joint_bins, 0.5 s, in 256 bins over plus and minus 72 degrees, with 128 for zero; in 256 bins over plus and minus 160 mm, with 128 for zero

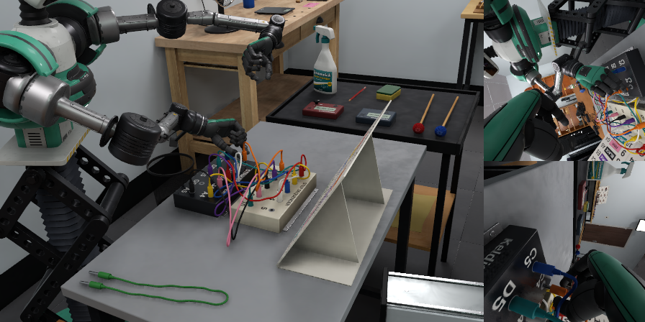R joints 65 9 -100 93 -2 -73 28, 496 89 883, 68 -42 -60, 52 85 -1, 8, tips 15 31 124, 15 63 126, 7 44 74, -10 41 66, -21 39 60. L joints 95 30 -120 30 0 110 -6, 563 202 1074, 26 -86 -43, 95 30 -1, 8, tips 15 -30 124, 15 -63 125, 6 -43 74, -10 -40 66, -22 -39 59. Torso joints 314. Base. Camera 580 -1249 1550, -6 89 -46, 100 3 -7

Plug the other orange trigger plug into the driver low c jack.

128 128 128 128 128 128 128 1 128 133 128 128 126 127 128 128 128 128 128 128 128 128 128 128 128 128 128 128 128 128 23 128 128 128 128 128 128 128 128 128 128 128 128 128 128 128 128 128 128 128
